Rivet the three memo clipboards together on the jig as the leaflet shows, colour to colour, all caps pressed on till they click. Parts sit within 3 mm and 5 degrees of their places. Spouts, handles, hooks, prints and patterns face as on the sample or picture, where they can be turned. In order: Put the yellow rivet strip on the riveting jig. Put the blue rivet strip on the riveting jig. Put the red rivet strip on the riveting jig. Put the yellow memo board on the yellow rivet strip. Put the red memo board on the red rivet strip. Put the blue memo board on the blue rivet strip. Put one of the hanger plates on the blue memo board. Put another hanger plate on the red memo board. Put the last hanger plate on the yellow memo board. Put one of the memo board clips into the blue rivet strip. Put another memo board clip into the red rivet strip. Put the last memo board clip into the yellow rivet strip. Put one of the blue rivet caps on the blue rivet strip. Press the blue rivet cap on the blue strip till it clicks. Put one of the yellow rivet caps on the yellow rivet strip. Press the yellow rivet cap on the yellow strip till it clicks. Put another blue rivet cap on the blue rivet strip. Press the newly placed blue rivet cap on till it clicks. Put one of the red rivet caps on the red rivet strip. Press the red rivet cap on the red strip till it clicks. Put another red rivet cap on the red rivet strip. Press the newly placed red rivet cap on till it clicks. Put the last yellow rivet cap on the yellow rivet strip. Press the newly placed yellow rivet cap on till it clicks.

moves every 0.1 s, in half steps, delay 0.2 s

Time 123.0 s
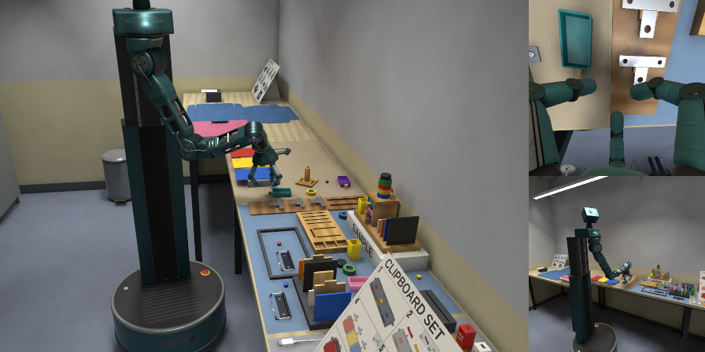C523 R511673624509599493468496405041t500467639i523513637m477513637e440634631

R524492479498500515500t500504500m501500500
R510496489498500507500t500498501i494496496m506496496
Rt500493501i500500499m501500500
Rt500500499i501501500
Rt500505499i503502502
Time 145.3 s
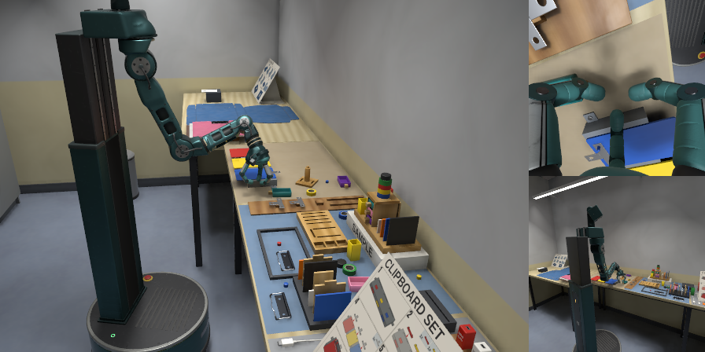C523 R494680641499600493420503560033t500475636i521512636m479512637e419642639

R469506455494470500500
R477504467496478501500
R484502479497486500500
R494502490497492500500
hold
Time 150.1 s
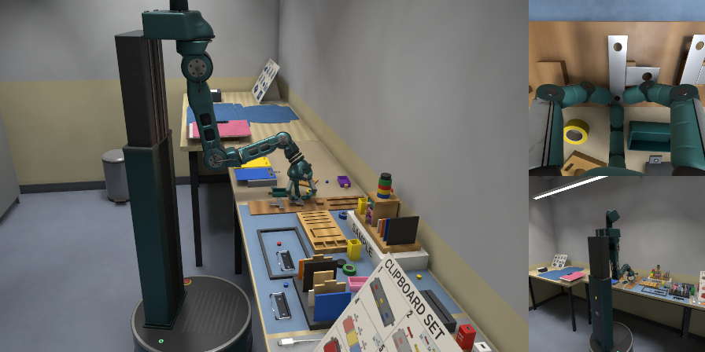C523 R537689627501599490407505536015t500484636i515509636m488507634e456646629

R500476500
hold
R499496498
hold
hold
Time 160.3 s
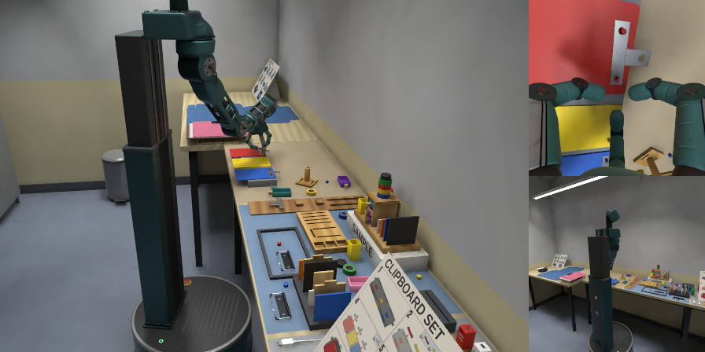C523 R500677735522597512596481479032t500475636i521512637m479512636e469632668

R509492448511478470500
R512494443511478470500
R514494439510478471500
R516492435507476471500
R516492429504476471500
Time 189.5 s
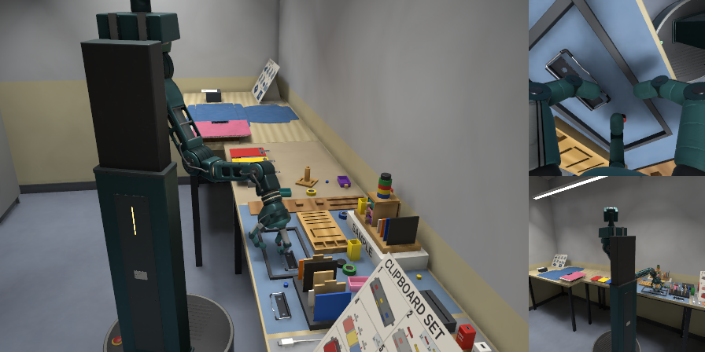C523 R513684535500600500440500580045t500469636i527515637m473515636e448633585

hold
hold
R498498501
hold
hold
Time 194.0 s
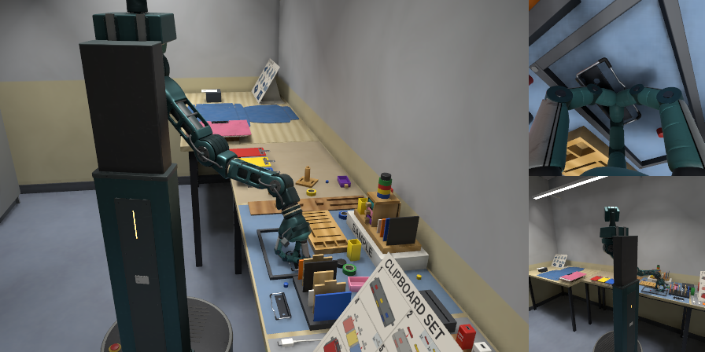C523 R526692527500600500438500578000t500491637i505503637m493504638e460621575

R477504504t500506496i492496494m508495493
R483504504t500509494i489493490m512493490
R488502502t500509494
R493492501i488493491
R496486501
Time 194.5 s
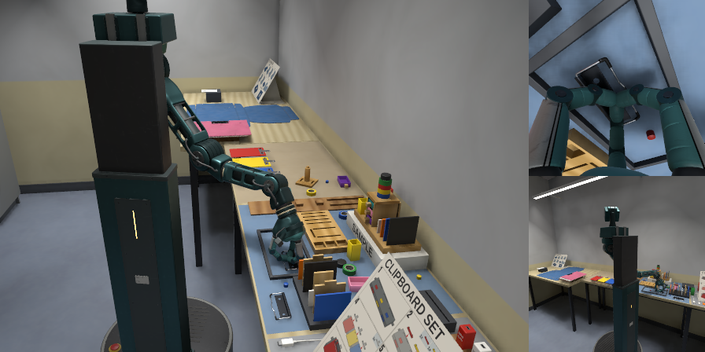C523 R521692528500600500438500578000t500492636i505503637m493504637e456625577

R498486501
hold
hold
hold
R502498499t500507494i489494491
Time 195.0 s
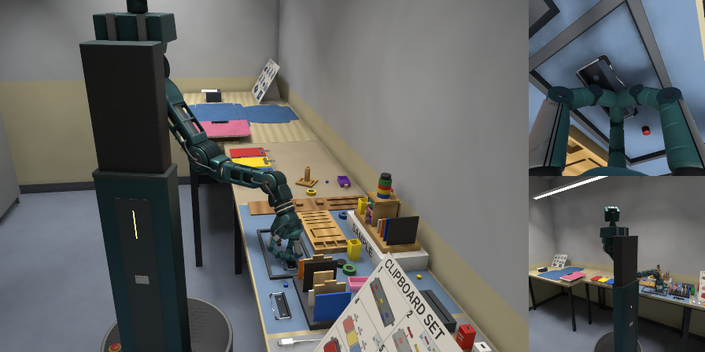C523 R521690528500600501438499578000t500492637i505503637m493504637e455626578

R502494499t500499497i498499495m502499494
R501490502t500485500i513507499m488507498
R503486500t500478502i522513501m480512500
R510484502t500479503m481511502
R518482503t500489501
R524486504i505503500
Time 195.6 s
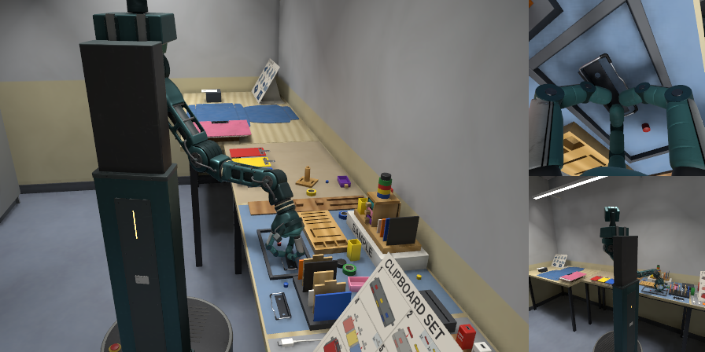C523 R521688528500600501438499578030t500475637i519511636m480511636e455625577

R525488502m499501500
R521492503t500500499
R514496501t500501499i499500500
R508498501
R503498500
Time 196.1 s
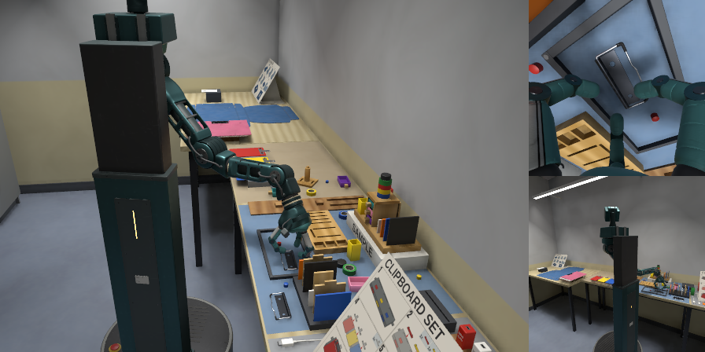C523 R527684529500600501438499578046t500468637i527516637m473516637e460621576

hold
hold
R499520498499506498500t500501500i497498500m503499500
R499538496497510500500t500503500i495497500m504497500
R500540497m504497500
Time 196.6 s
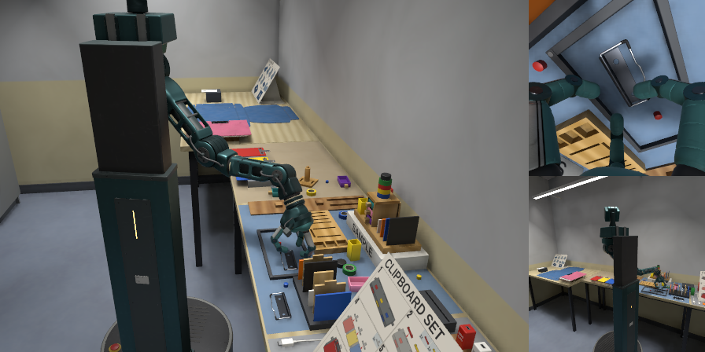C523 R528684529500600500438500578045t500469637i526515637m473516637e460620576

R503530497t500506500i495497500m504497500
R500518500i495497500m504497500
R500506500t500504500i495497500m504497500
Rt500503500i496497500m505497500
R500500500500502500500t500503500i496497500m505497500
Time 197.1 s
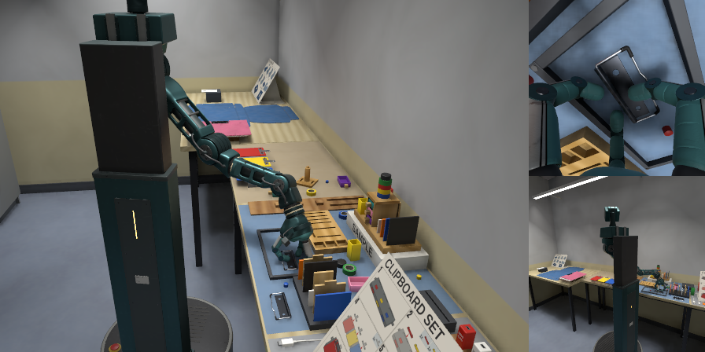C523 R528692528500600499441500581029t500476637i518511637m480512637e462618576

Rt500504500i496497500m505497500
Rt500504500i496497500m505497500
Rt500505500i496497500m505497500
Rt500505500i496498500m505497500
Rt500505500i499500500m501500500
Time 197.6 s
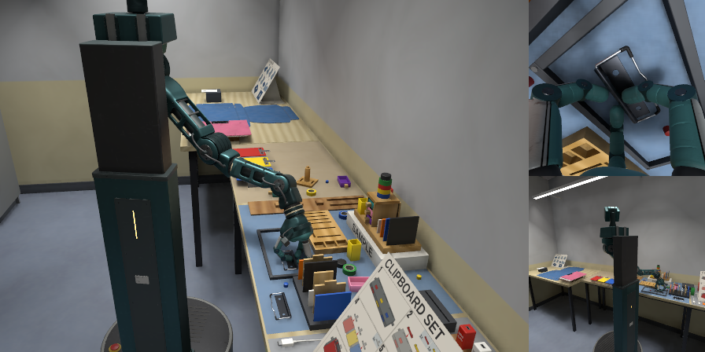C523 R528692528500600499442500581017t500481637i513507636m486508637e463618576

Rt500505500m500500499
Rt500505500
Rt500505499
Rt500505500
Rt500505500
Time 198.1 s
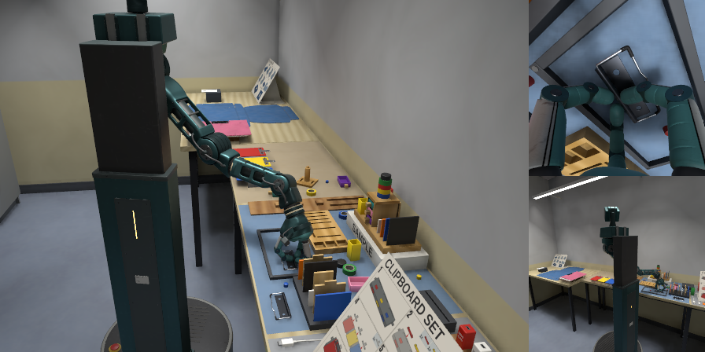C523 R528692528500600499442500581010t500488637i512507637m488507637e463618576

Rt500500499
Rt500501498i495497497m503498498
Rt500502497i494496496m505497497
R500494500
R500488503502500499500m503498498
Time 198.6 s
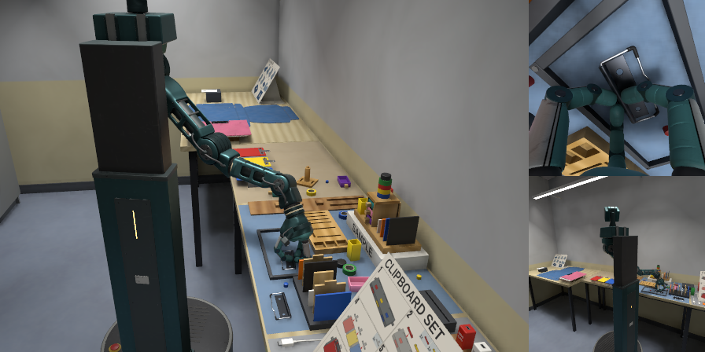C523 R528692528500600499442500581008t500491636i512507637m489506636e463618576

R503480513502498499500
R506476529501498502500
R509476555
R512478576501500504500
R511486598501498504500
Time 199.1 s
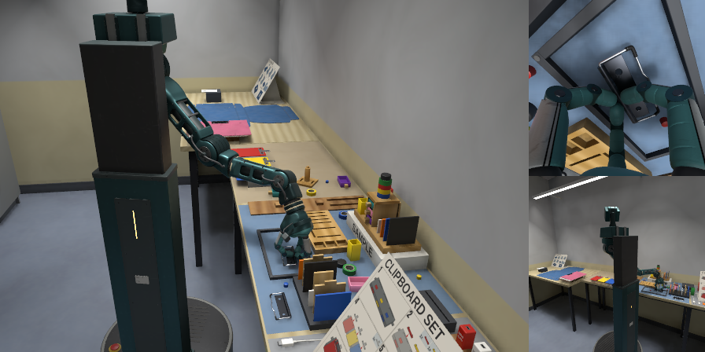C523 R528688532499600500441499581007t500491636i512507637m490506636e461621579

R512488608499498506500
R510490614
R508490613501500504500
R506492613501500504500
R506490613501498504500
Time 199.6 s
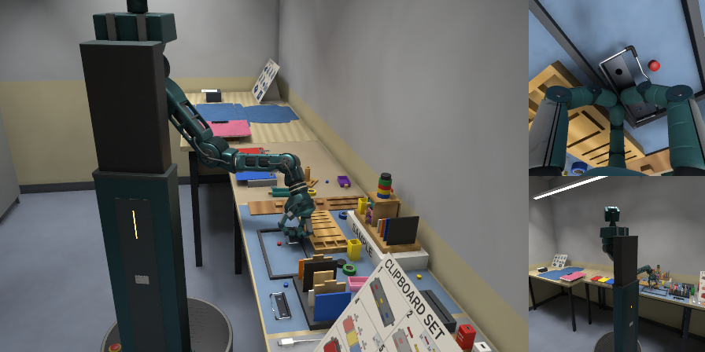C523 R531684559496600500440498580007t500491636i512507637m489506636e460627594

R503492612
R501494614500498503500
R500496612
R498494613500496500500
R496496613
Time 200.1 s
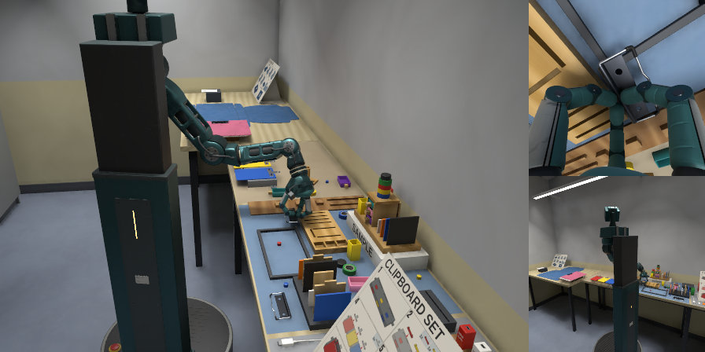C523 R532683588493600499439496579007t500491636i512507637m489506636e459629607

R493494613500498500500
R490492613500498500500
R490490613
R489486611500496500500
R489484611
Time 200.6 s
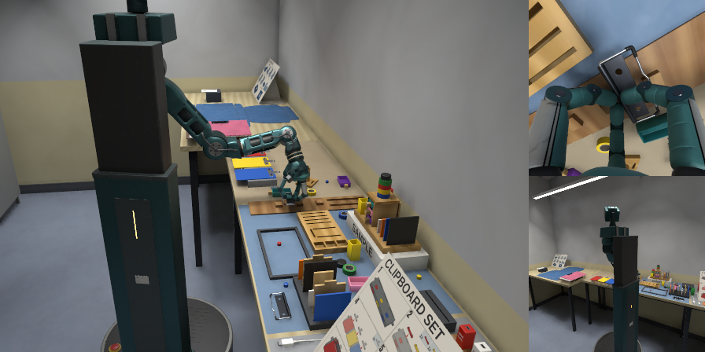C523 R530681618494600499438497578007t500491636i512507637m490506636e458629620

R486486611502496499500
R484486612
R482488612500498497500
R482490612502496496500
R477494610502496496500
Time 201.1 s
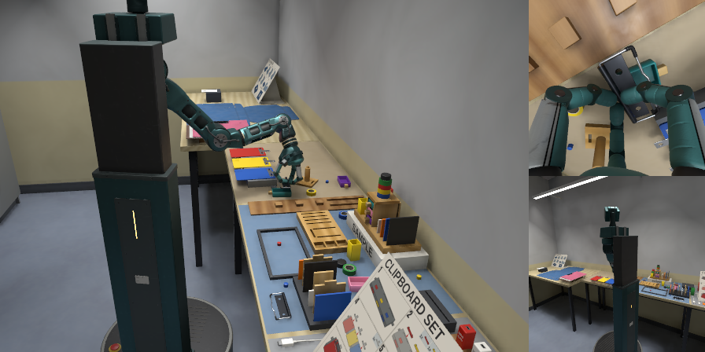C523 R526677650496600498435498576007t500491636i512507637m489506636e459625634

R476498609501496494500
R474504600502496493500
R477506587503496495500
R482504562502496496500
R487502540
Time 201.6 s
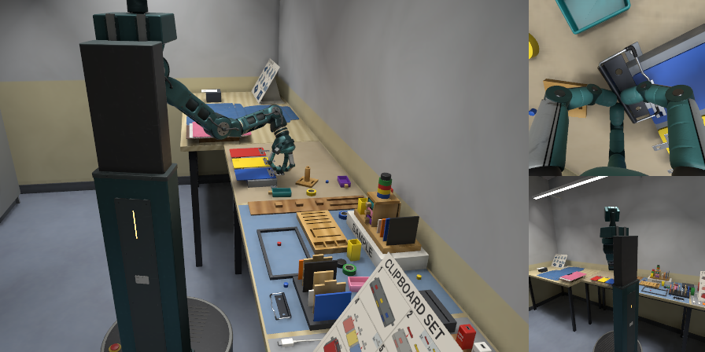C523 R520677676501600499433501574007t500491636i512507637m489506636e457619648

R494502518
hold
hold
hold
R490504501
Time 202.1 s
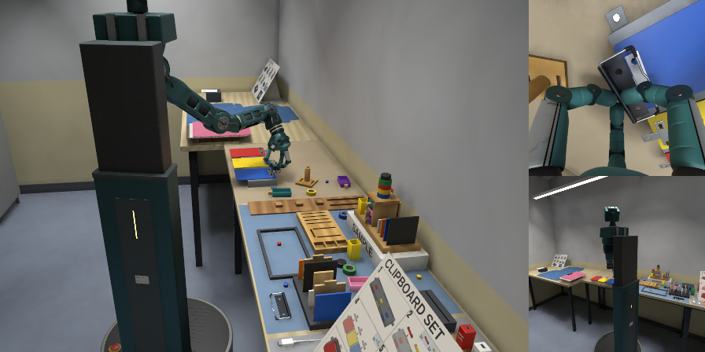C523 R519678682502600500432501573007t500491636i512507637m490506636e456617651

R482508500501502502500
R476510499
R477508498498504501500
R484508500498502501500
R496508501
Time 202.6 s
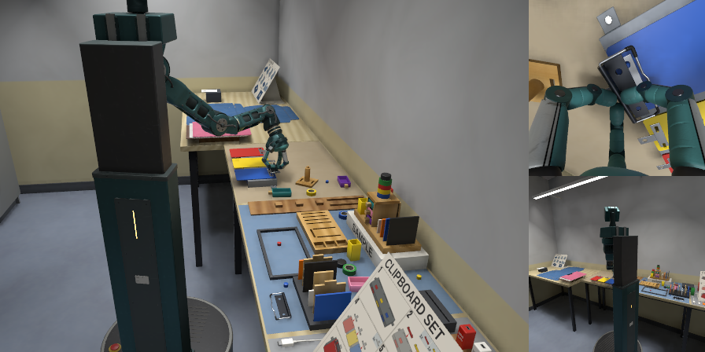C523 R515679682501600500432501574007t500491636i512507637m490506636e453620650

R500508500
R500508500
R500508500
R500508500
R500506500
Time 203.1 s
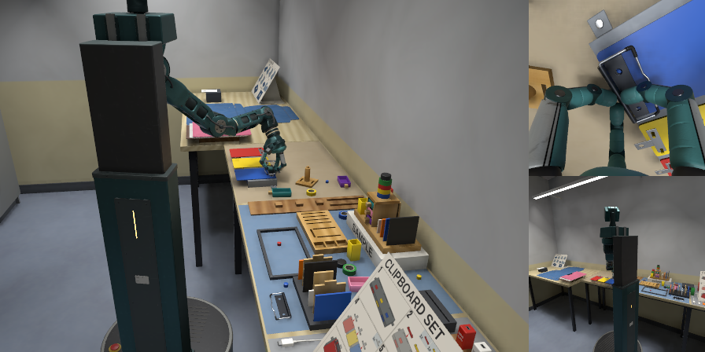C523 R514682682500600499433501574007t500491636i512507637m489506636e453620650

R500504500
R500502500
hold
hold
Rt500501498i496498497m502499498
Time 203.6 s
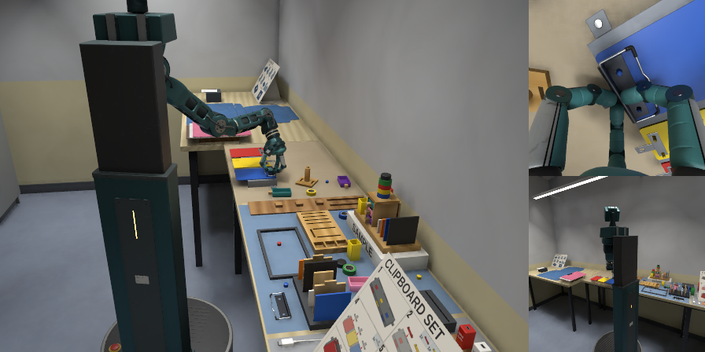C523 R514683682500600500433501574007t500491636i512507637m490506636e453620651

Rt500496499i500500498m498501499
Rt500490500i504503499m494504500
Rt500489501i506503500m492504501
Rt500492501
hold
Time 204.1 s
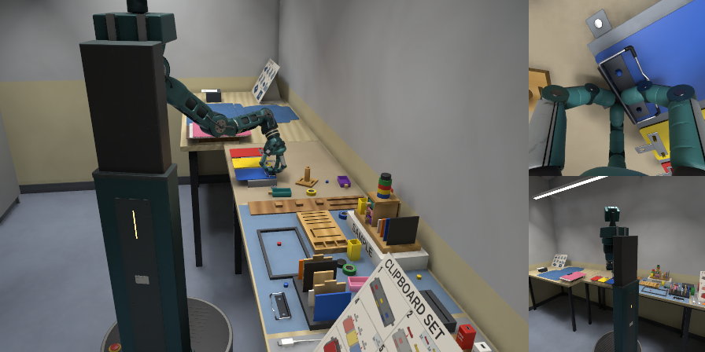C523 R514683682500600500433501574016t500484636i514508635m486508635e453620651

R500498500
R500488500
R500480500
R499476498
R497476500
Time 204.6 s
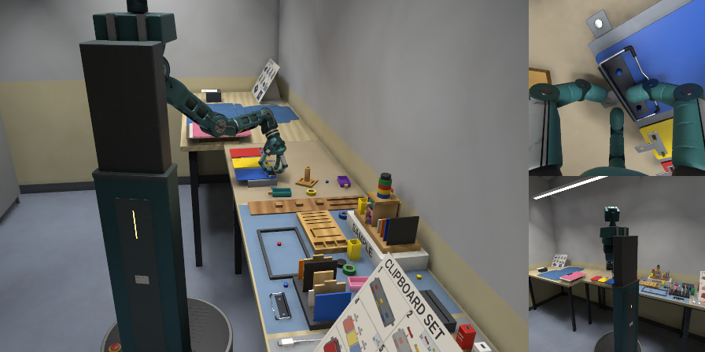C523 R514681682500600500433501574026t500478636i518511636m482511636e453620650

R498484501
hold
R500500500
hold
R502500496t500503500i498499500m502499500
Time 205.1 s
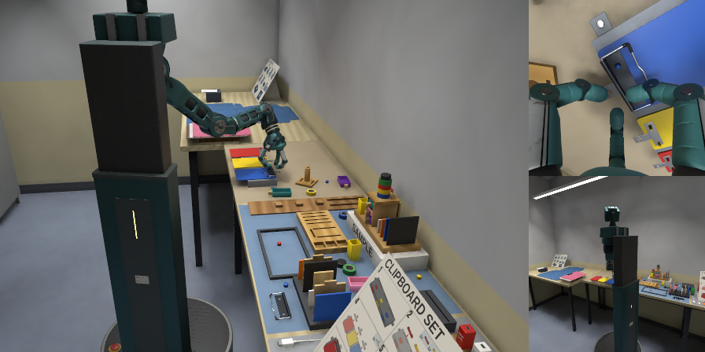C523 R514678682500600499433501574026t500478636i518511636m482511636e453620650

R511498485501498502500t500506500i496498500m504498500
R521498469503494503500
R536504446504488507500t500504500i496498500m504498500
R543510430505484509500t500504500i496498500m504498500
R538514437504486507500t500504500i496498500m504498500
R524514457503490503500t500504500i496498500m504498500
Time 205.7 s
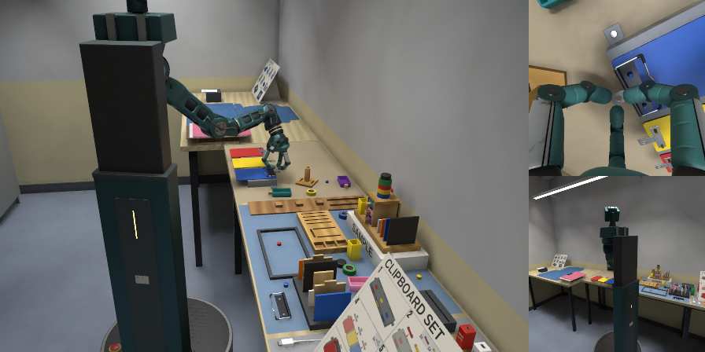C523 R519678674497600501429497570015t500485636i514508636m486508636e457621644

R509510479501496502500t500504500i496498500m504498500
Rt500504500i496498500m504498500
Rt500505500i496498500m504498500
Rt500505500i496497500m504498500
Rt500502500i498499500m502499500 B499500499
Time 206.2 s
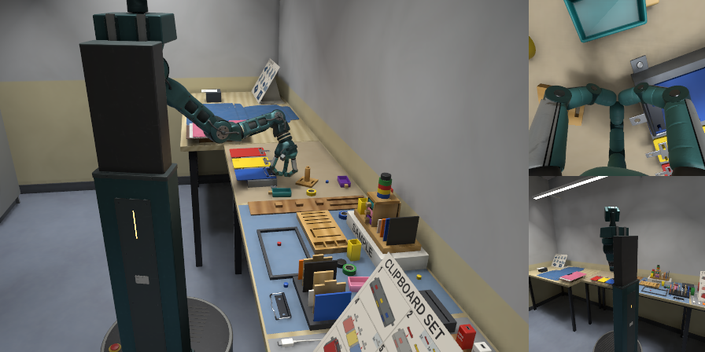C523 R523680666494600503425493566001t500492637i508505637m492505637e458622640

Rt500503498i496498497m504498497 B494500493
Rm505497497 B483500483
B469501469
R502496490i496498497 B457502457
Rt500503498 B447503447
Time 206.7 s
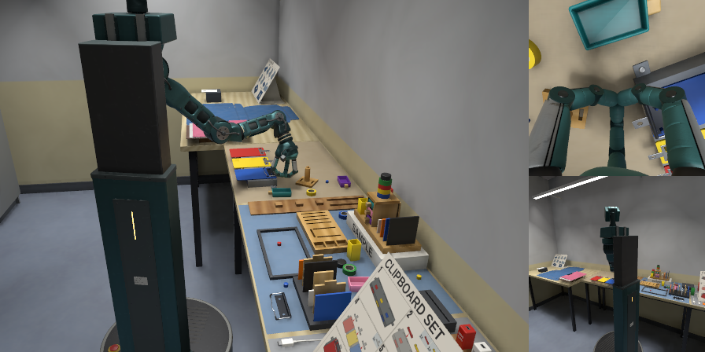C523 R525681659494600502427494568000t500493637i507504637m493504637e459622632

B440503441
B435504436
B433504434
B434504434
R498500499 B437504438
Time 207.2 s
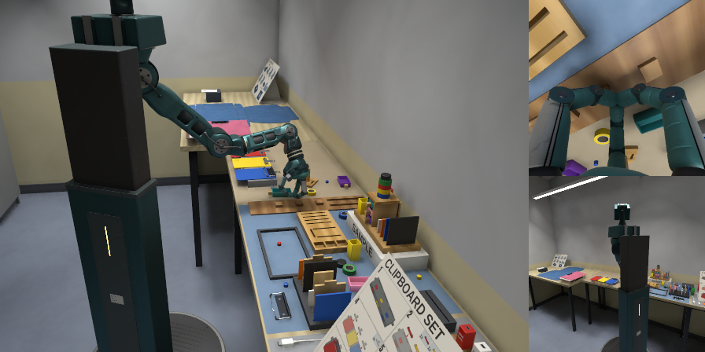C523 R531680596495600504445493583000t500493637i507504637m493504637e461622589

Rm503498498 B443503443
Rm503498498 B451502453
R499500506m503498498 B462502463
Rt500502498m503498498 B474501474
Rm503498498 B488501488
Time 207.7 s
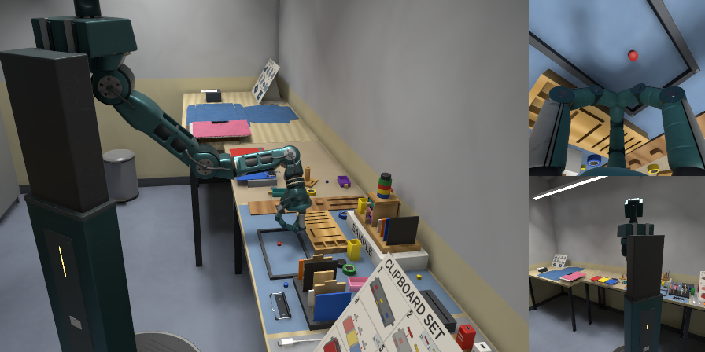C523 R525680547496600506461493592000t500493637i507504637m493504637e455622550

R503502508m503498498
Rm503499498
hold
hold
hold
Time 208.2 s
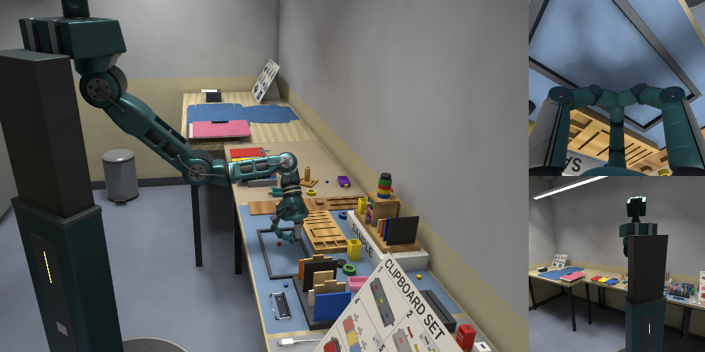C523 R524681540496600505464494593000t500493637i507504637m493504637e454622547

R495500487 B500500500
R490504476500498500500
R481508457500494500500t500502498
R472510438500492500500
R465510418498492499500m502499498
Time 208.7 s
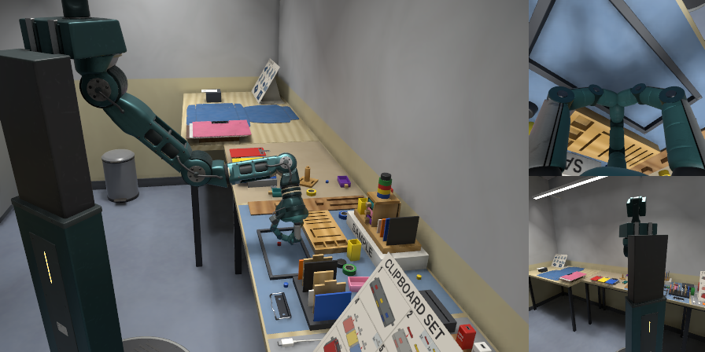C523 R522681535496600505462494592000t500492637i507504637m493504637e452625544

R463510407498490499500
R468508400498488499500
R477504399498486499500
R487502397497484497500
R495500394497484497500
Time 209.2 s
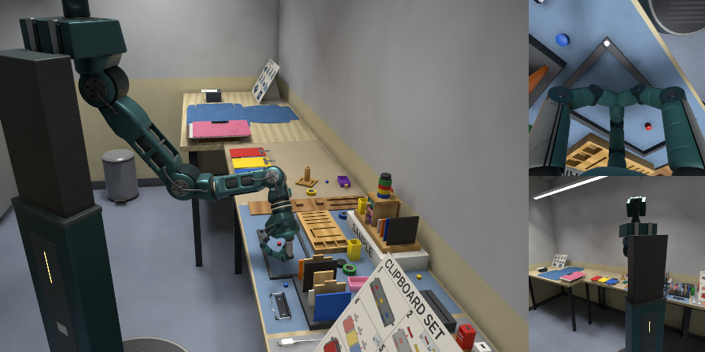C523 R514683513496600504454495589000t500492637i507504636m493504637e443631534

R501500394497484497500
R505500396497484497500
R505502405498484495500
R505502420497486497500
R504500443497490497500
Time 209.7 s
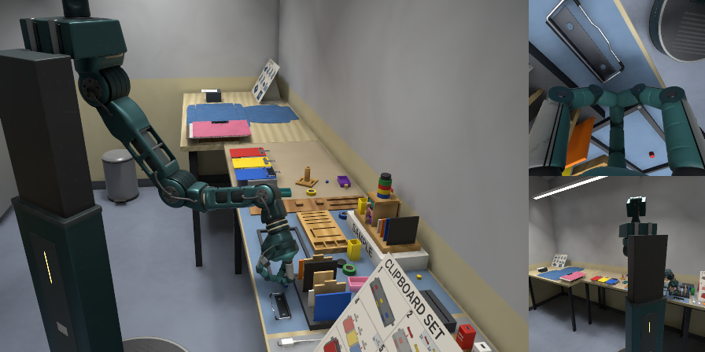C523 R514684484498600502441498580000t500492637i507504636m493504637e443629522

R502500464497494497500i497498498
R501500483
hold
R500500500500500500500
hold
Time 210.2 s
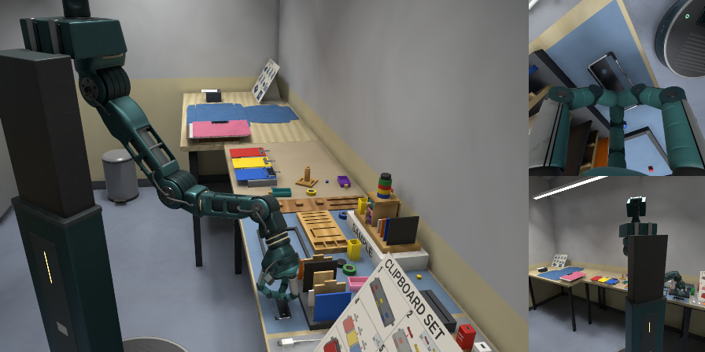C523 R515684475500600500436500577000t500492637i507504636m493504637e444627517

R500502500
R497512503
R496522505
R496532505
R497534503
R497528501
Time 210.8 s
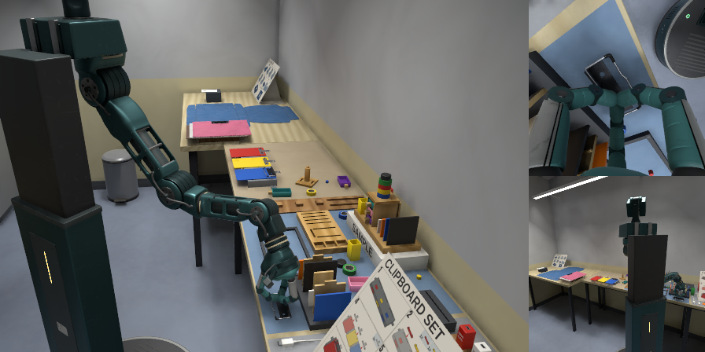C523 R514689475500600500436500577000t500492637i507504636m493504637e443627518

R498518499
R496506498500500500500
R492504499
R486504498m503498498
R481502499
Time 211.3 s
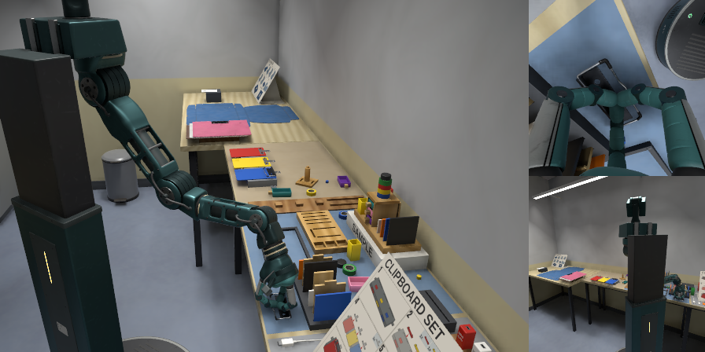C523 R513692475500600500436500577000t500492637i507504636m493504637e443628518

R481502499
R486500498
R490492498t500501498
R496484498
hold
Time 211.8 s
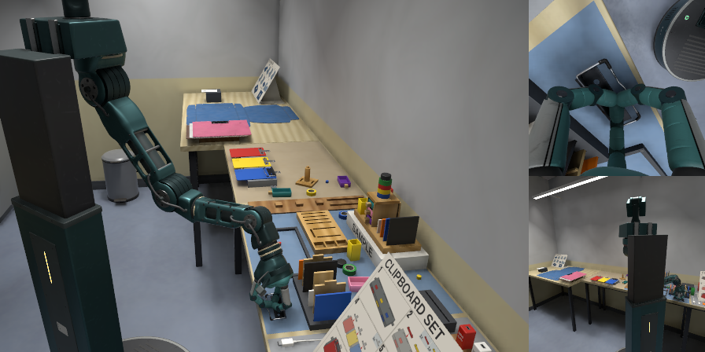C523 R509691475500600500436500577000t500492636i507504636m493504637e439630518

hold
R500498500
hold
Ri498499498
R500498500t500496500i503502500m497502500
